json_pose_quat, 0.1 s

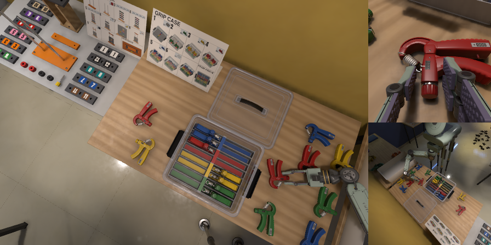R 625 27 31, -42 71 -57, 86 52 1, 36. Base. Camera 404 497 1090, 22 12 -97, 47 -88 0
{"arm": {"position": [0.625, 0.027, 0.031], "rotation": [0.402, -0.434, -0.772, -0.231], "gripper": 0.036}, "base": [0.000, 0.000, 0.000]}

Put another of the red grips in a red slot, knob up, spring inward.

{"arm": {"position": [0.625, 0.026, 0.031], "rotation": [0.401, -0.435, -0.772, -0.231], "gripper": 0.013}}
